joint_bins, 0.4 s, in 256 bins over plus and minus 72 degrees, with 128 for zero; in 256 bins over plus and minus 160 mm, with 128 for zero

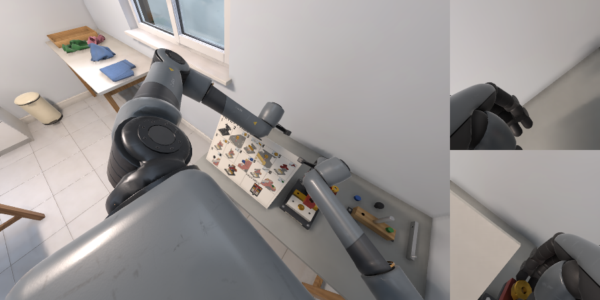R joints 40 21 -64 88 12 -69 67, 584 37 929, 0 0 -100, 99 12 0, 20, tips 16 29 123, 25 66 124, 6 64 124, -13 41 58. L joints 58 75 -89 111 31 -64 91, 576 321 976, -7 18 -98, -94 -34 0, 35, tips 16 -21 124, 26 -72 125, 6 -73 125, -13 -40 67. Torso joints 791. Base. Head 50 55. Camera 95 55 1535, 37 44 -82, 77 -64 0

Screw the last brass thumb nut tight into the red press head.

133 140 124 134 147 150 99 62 126 119 130 128 133 129 128 133 129 128 127 129 128 128 128 128 128 128 128 91 128 128 128 128 128 128 128 128 128 128 128 128 128 128 128 128 128 128
